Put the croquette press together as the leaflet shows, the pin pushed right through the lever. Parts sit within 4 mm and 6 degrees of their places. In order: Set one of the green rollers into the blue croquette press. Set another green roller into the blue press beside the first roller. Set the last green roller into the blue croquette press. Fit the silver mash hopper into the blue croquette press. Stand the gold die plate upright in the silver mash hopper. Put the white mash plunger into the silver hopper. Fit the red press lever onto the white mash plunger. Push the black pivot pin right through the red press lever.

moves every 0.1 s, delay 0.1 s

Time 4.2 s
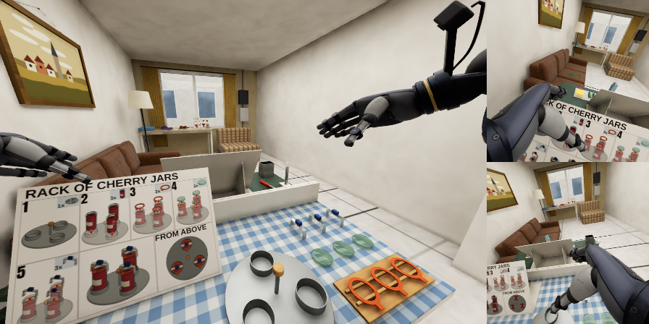C517 R553513340426566509500487599096t515488623i521606624m504606625r487607622l472604602e619557292 L417529327538565566579513440096t515512623i521394624m504394625r487393622l472396602e369561257 E492517

hold
R500499500 L500499500
R500496500e500496500 L500496500e500497500
R500493500e500493500 L500493500e500493500
R500489499e500489500 L500490500e500489499
R500486499e501486500 L500486500e500486499
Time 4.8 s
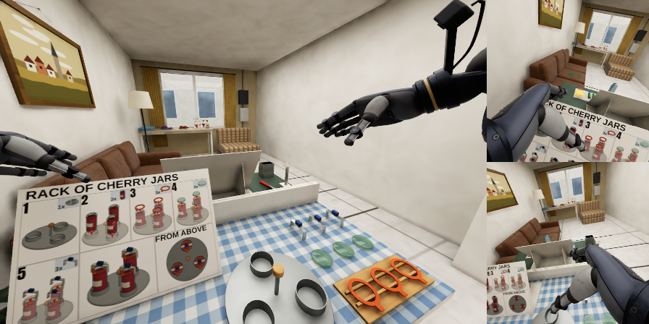C517 R553513340426566509500487599096t515488623i521606624m504606625r487607622l472604602e619556292 L417529327538565566579513440096t515512623i521394624m504394625r487393622l472396602e369560257 E492517

R500483500e501483500 L500482499e500483500
R500480500e501480499 L500480499e500480500
R500478500e500478500 L500478500e500478500
R500474500e498476502 L500474500e501476502
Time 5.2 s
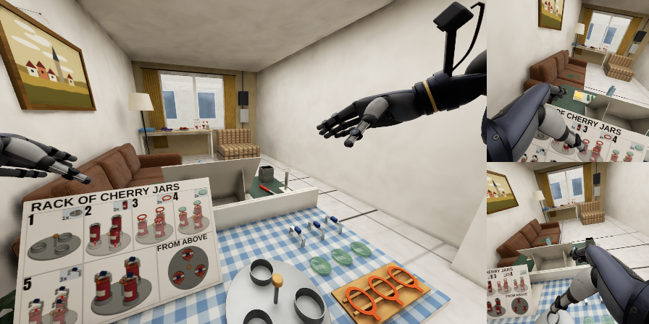C517 R553513340426566509500486599096t515488623i521606624m504606625r487607622l472604602e619558292 L417529327538565566579513440096t515512623i521394624m504394625r487393622l472396602e369561257 E492517

R500472500e497474502 L500473500e501475503
R500476500e499477501 L500477500e501477501
R500479500e500479500 L500478500e500478500
R500478500e500478500 L500477500e500478501
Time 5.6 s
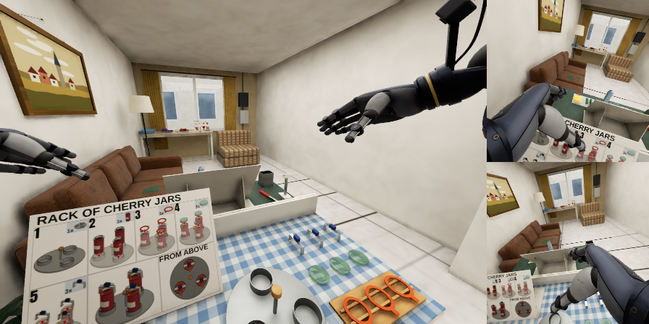C517 R553511340426566509500486599096t515488623i521606624m504606625r487607622l472604602e618556292 L417528327538565565579513440096t515512623i521394624m504394625r487393622l472396602e370560258 E492517

R500478500e500478500 L500477500e500478500
R500480499e500480500 L500480500e500479499
R500481499e500481500 L500482499e500481499
R500481500e500481500 L500482499e500482500
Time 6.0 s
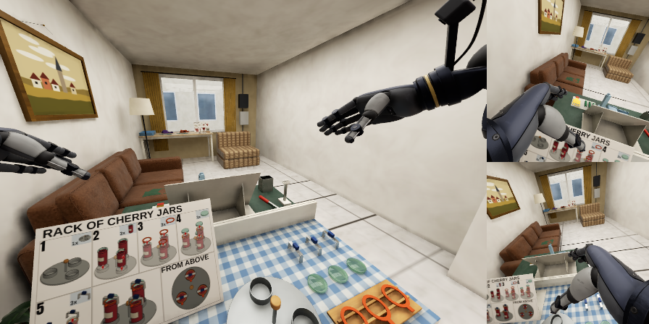C517 R553511340426566509500487599096t515488623i521606624m504606625r487607622l472604602e618556293 L417527327538565566579513440096t515512623i521394624m504394625r487393622l472396602e370560258 E492517

R500480500e500480500 L500479500e500480501
R500478500e500478500 L500477500e500478501
R500479500e501478499 L500479500e500478499
R500480500e501480499 L500481500e499480499
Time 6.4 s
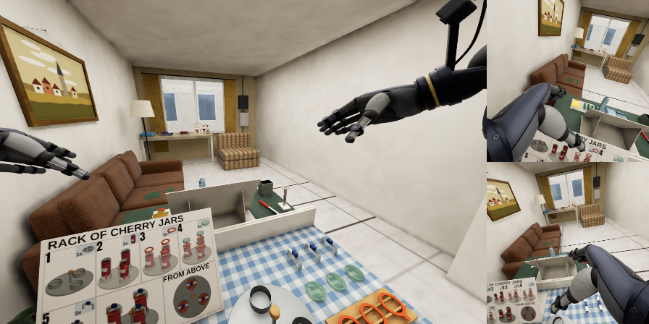C517 R553511340426566509500486599096t515488623i521606624m504606625r487607622l472604602e618556292 L417527327538565566579513440096t515512623i521394624m504394625r487393622l472396602e370560258 E492517

R500479500e500479500 L500479500e500479500
R500477500e499478501 L500477500e501478501
R500480500e500480500 L500480500e500480500
R500482500e501481500 L500481500e500481499
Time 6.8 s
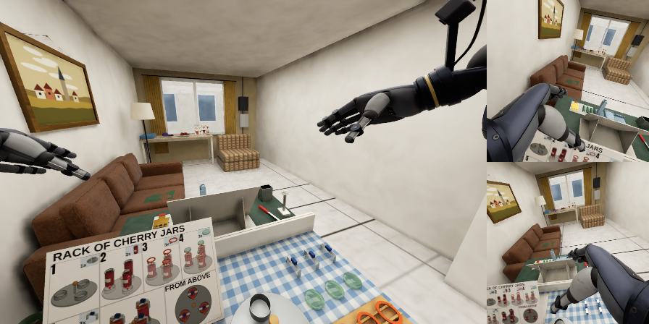C517 R553511340426566509500487599096t515488623i521606624m504606625r487607622l472604602e618556292 L417527327538565566579513440096t515512623i521394624m504394625r487393622l472396602e370560258 E492517

R500480499e500480500 L500479500e500479499
R500480499e500481500 L500481499e500481500
R500480500e500480500 L500481499e500481500
R500480500e500480500 L500480500e500480500
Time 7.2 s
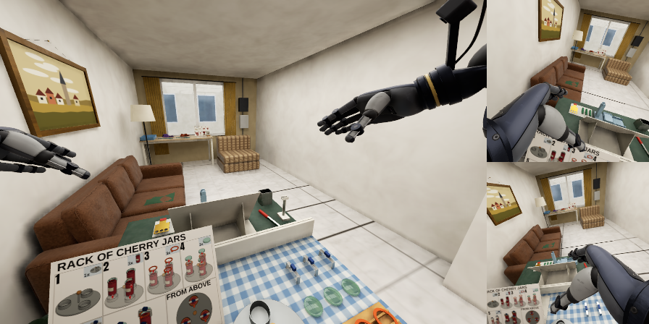C517 R553511340426566509500487599096t515488623i521606624m504606625r487607622l472604602e618556292 L417527327538565566579513440096t515512623i521394624m504394625r487393622l472396602e370560258 E492517

R500481500e500481500 L500481500e500481500
R500480500e500481500 L500480500e500481501
R500479500e500479500 L500479500e500479500
R500479500e500479500 L500479500e500479499
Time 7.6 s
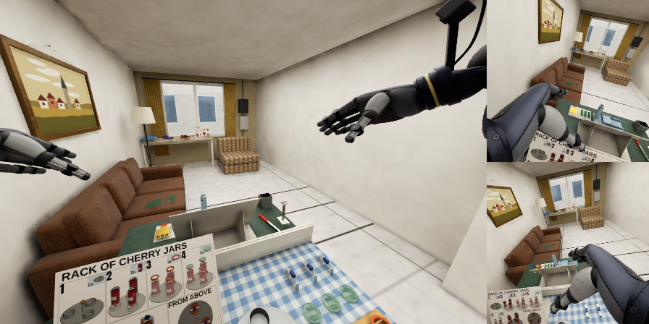C517 R553511340426566509500486599096t515488623i521606624m504606625r487607622l472604602e618556292 L417527327538565566579513440096t515512623i521394624m504394625r487393622l472396602e370560258 E492517

R500482500e500482500 L500481499e500481500
R500481499e500481500 L500480500e500481501
R500479500e500479500 L500480500e500480500
R500479500e500479500 L500480500e500480500
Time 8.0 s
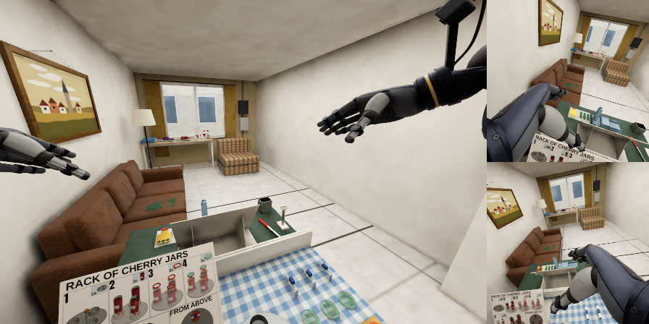C517 R553511340426566509500486599096t515488623i521606624m504606625r487607622l472604602e618556293 L417527327538565566579513440096t515512623i521394624m504394625r487393622l472396602e370560258 E492517

R500480500e500480500 L500480500e500480499
R500483499e501483500 L500482500e500482499
R500481500e501481500 L500481499e500481500
R500480500e501479499 L500480500e499480499
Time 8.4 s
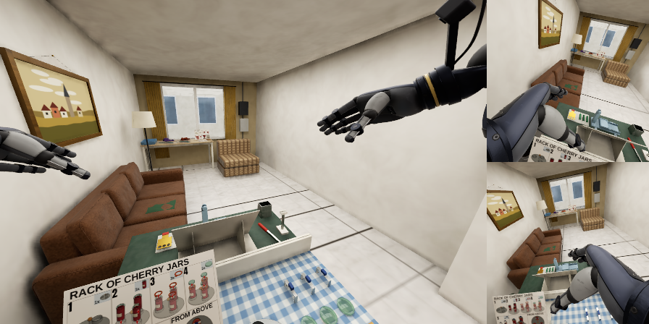C517 R553511340426566509500486599096t515488623i521606624m504606625r487607622l472604602e618556293 L417527327538565566579513440096t515512623i521394624m504394625r487393622l472396602e370560258 E492517

R500482500e502481498 L500482500e499480498
R500485500e503484498 L500485500e498483497
R500488499e502487499 L500488500e499488497
R500492500e500492499 L500492500e499492500
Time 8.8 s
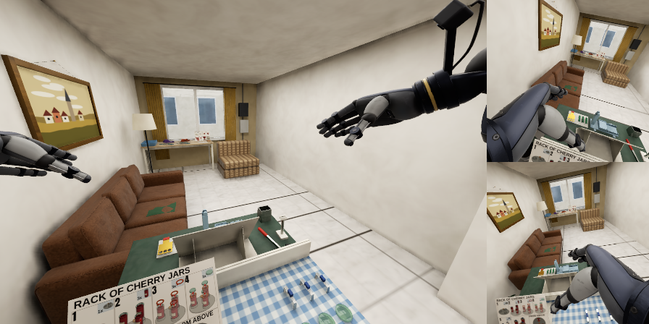C517 R553513340426566509500487599096t515488623i521606624m504606625r487607622l472604602e619558292 L417529327538565566579513440096t515512623i521394624m504394625r487393622l472396602e369561257 E492517

R500495500 Le500496500
L500498500
R500499500 L500499500
hold
